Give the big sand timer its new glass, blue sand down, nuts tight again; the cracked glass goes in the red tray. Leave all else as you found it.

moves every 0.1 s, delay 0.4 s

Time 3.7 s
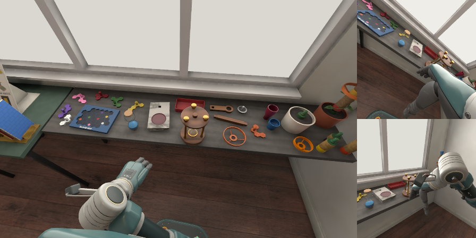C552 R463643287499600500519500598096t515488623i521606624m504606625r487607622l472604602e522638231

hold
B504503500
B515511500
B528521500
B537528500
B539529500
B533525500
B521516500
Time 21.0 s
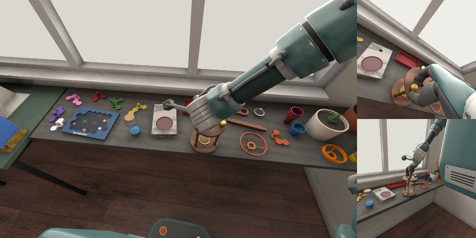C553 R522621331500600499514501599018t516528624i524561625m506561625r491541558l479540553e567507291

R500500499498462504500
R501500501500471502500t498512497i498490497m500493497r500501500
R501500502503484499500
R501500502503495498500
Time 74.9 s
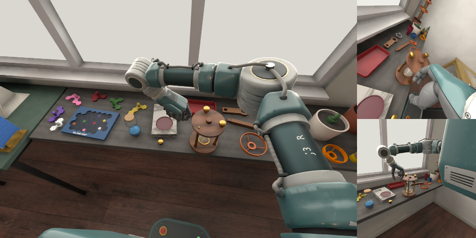C553 R506618343500600502597500478034t515522624i524571625m507572625r490540566l478539559e550554310

R534495510500505500500
R521505506
R509509502500501500500
R502505500
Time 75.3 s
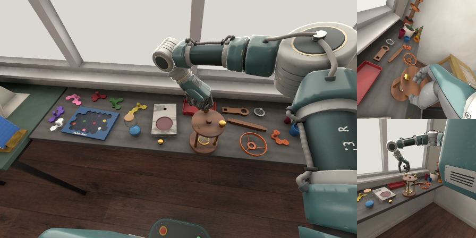C553 R525611349500600502594501466034t515522624i524571625m507572625r490540566l478539559e560537306

hold
R498500499500500499500
hold
hold
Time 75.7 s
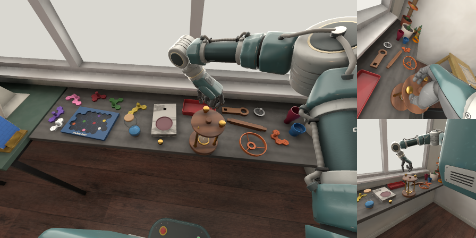C553 R531614351499600501593501463034t515522624i524571625m507572625r490540566l478539559e563538305

R499508499t501502500i500499500m500499500
R498516498t501506499i499497499m500497499r500501499l500500499
R498518499t500501500i499500500m500499500r500501500l501500500
R498515500t500504500i500498500m500498500r500500499l501500499
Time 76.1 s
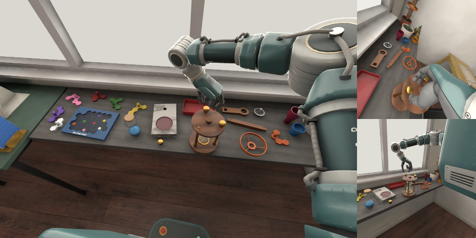C553 R531614351500600501593500463034t515522624i524571625m507572625r490540566l478539559e562538306

R499508499t500500501i500501500m500500501r500500501l500500501
Rt500498500
R499499499t500497500i500501500
hold
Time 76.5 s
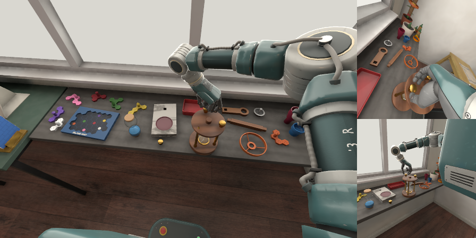C553 R531620351500600501593500463029t515525624i523569625m507570625r490541566l479539559e562541306

Rt500502501i500499501m500496500
Rt500504500i500497500m500494499
Rt500505500i500496500m500494500
R499499498500499500500t500506500i500495500m500495500
